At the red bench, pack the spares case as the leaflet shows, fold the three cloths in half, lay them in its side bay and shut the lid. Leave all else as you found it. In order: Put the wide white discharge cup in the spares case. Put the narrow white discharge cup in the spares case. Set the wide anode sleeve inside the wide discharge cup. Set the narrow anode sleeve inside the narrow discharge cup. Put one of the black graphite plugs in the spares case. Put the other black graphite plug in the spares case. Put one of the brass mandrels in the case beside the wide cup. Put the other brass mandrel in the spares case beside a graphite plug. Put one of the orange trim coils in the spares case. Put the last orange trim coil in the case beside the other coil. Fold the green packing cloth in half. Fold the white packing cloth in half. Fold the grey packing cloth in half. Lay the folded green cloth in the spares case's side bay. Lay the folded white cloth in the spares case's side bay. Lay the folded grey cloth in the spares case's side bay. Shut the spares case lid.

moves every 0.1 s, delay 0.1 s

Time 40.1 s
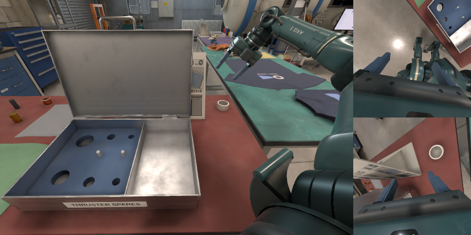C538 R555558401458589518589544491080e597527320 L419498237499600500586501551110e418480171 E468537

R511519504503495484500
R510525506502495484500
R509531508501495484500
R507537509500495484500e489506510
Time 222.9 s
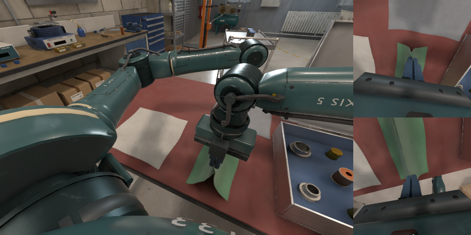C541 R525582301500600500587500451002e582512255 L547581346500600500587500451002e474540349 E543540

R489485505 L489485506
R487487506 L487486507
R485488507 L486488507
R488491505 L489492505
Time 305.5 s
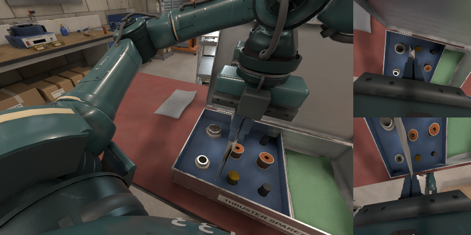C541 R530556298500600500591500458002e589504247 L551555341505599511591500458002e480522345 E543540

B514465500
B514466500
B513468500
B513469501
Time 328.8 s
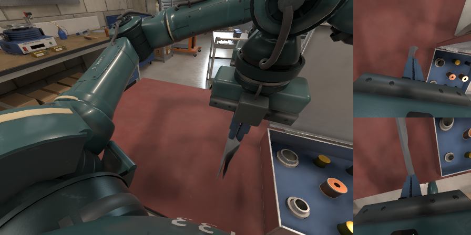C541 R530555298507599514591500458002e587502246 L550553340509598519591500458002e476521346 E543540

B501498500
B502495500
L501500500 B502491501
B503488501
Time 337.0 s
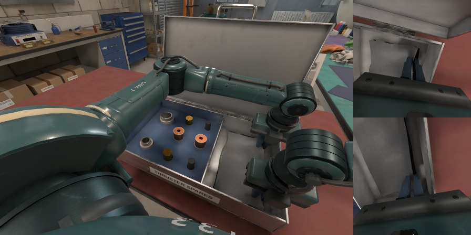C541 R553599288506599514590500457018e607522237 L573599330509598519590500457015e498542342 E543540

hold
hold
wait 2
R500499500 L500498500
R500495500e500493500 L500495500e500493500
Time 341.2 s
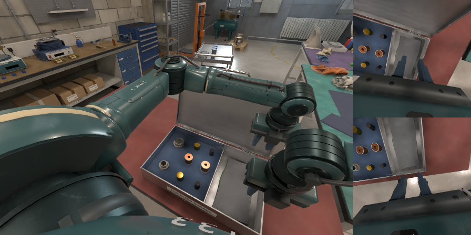C541 R553600288506599514590500457030e605522237 L573598330509598519590500457030e494542339 E543540

B455485544
B467489532
B482494517
hold
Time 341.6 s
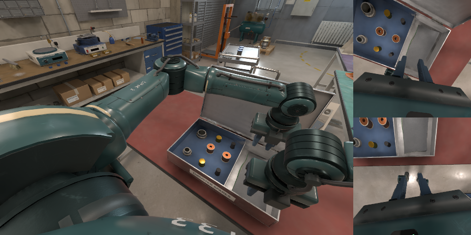C540 R553599288507599514590500457030e607522238 L574598330510598519590500456030e498542342 E543540

hold
hold
hold
hold
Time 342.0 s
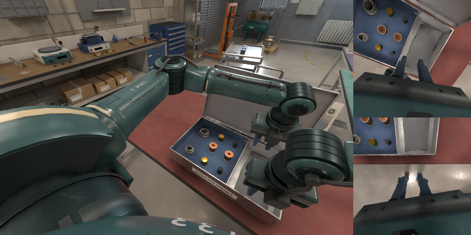C541 R553600288506599514590500457030e607522237 L573599330509598519590500457030e498541342 E543540

hold
hold
R503500497 L501495505502504501500
R506500492 L502489509504508502500
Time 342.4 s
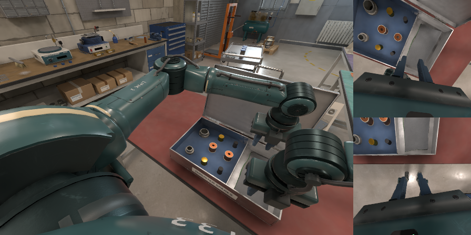C541 R553600288506599514590500457030e607522237 L573598330509598519590500456030e498541342 E543540

R509500489500501500500 L503484514506512503500
R511500487 L503482517507515504500
R511500486500501500500 L503480519507516505500
R512500485500501500500 L504479518507516504500
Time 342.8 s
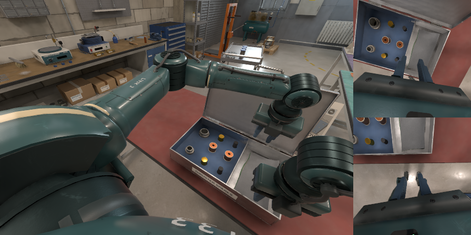C541 R557600283506599514590500456030e611522231 L575592336509596526580509440030e498536341 E543540

R512500486500502500500 L504480518507516504500
R512500486 L504480519508516504500
R511500486500501499500 L504480518508516504500
R512500486500501499500 L505479518508516504500
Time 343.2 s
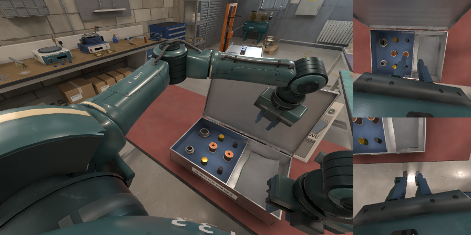C541 R562600277507599514589500454030e614522224 L576583344510593534563520425030e498532341 E543540

R512500486500501500500 L505479518507516504500
R512500485500501500500 L505479518507516504500
R512500485500501500500 L504480518508516504500e499485498
R511500486500502500500 L504480518508516504500e498485498
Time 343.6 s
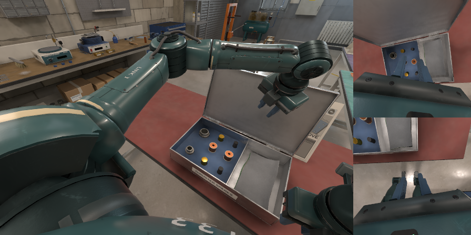C541 R567600271507599514588500453030e618522215 L578574352514590541542532415030e497527340 E543540

R511500486e505497480 L505479518508516504500e497489499
R512500486 L505479518507516504500
R512500486500501499500 L505479518507516504500
R512500486 L505479518508516504500
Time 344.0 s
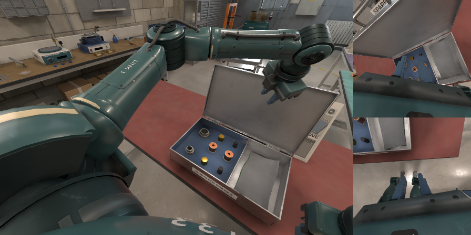C541 R572600265508599514587500451030e620522207 L580565359519586547519543412030e496523340 E543540

R511500486500501500500 L505480517508516504500
R512500485500502500500 L505479518508516504500
R512500485 L505480517507516504500
R512500486500501500500 L505479517507516504500
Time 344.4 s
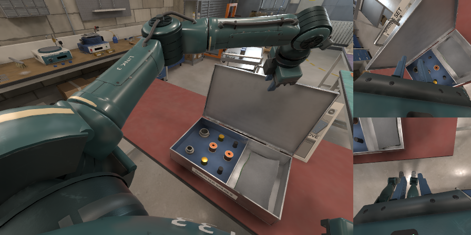C541 R576600260508599514586500450030e621523199 L582558366525582551499553415030e495520340 E543540

R511500486500501500500 L505479517507516504500
R511500486 L505479517508516504500
R512500486500501500500 L505480517508516505500
R512500486500502500500 L506480517508516504500
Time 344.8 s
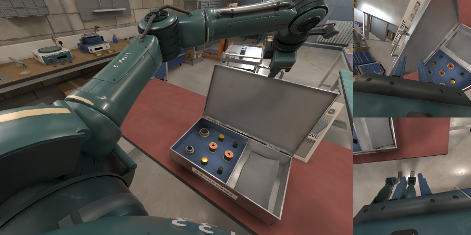C541 R582600253508599514586500448030e621525186 L584548374534578553474562426030e493518340 E543540

R512500485 L507484517507516504500
R512500485500501499500e497503474 L507489518507515504500
R512500486e496503475 L511504519506510501500
R511500487500501500500 L514517520505504498500
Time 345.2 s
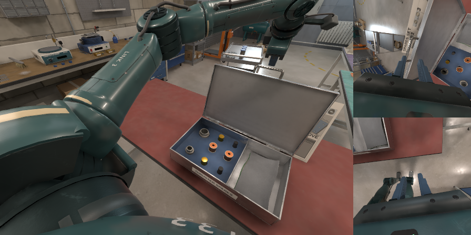C541 R587600247509599515585500447030e620527175 L587542382541574553455567440030e494518340 E543540

R509500490 L513522517504501498500
R506500493500501500500 L509517512
L504509506501500499500
R501500499
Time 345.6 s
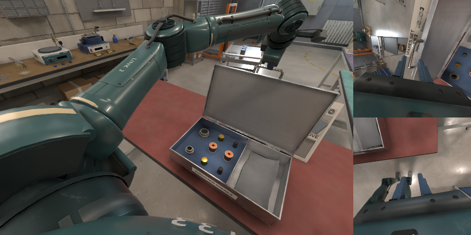C541 R590600243509599515584500446030e619529169 L592549388543571555456570444030e497523340 E543540

hold
hold
L502503503501500500494
L503506506
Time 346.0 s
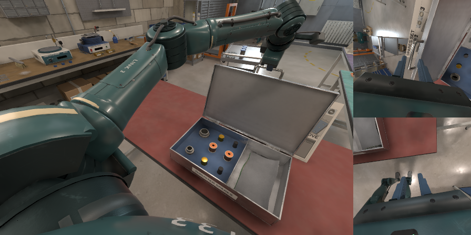C541 R590600243509599515584500446030e619529169 L592550389544570556456571445028e497523340 E543540

L505510509501500499500e504502498
L507511510501500498496e506504498
L508511510
L508512509501500499500
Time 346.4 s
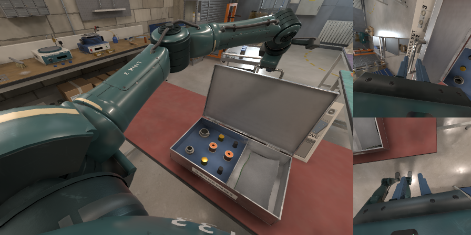C541 R590600243509599514584500446030e619529169 L595554392545569557457572446020e499524339 E543540

L507510508
L505508507
L503505504
L502504503
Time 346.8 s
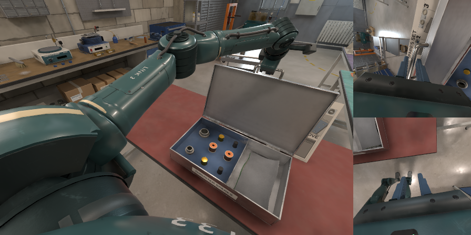C541 R590600243509599514584500446030e619529169 L597558395545568557458573446020e503528338 E543540

hold
hold
hold
L502502501500500500497
L503503503
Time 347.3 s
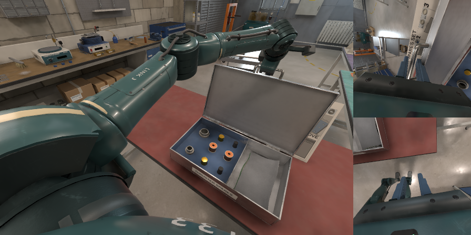C541 R590600243509599514584500446030e619529169 L598559396545568557458573446020e504529337 E543540

L502503502
hold
hold
hold
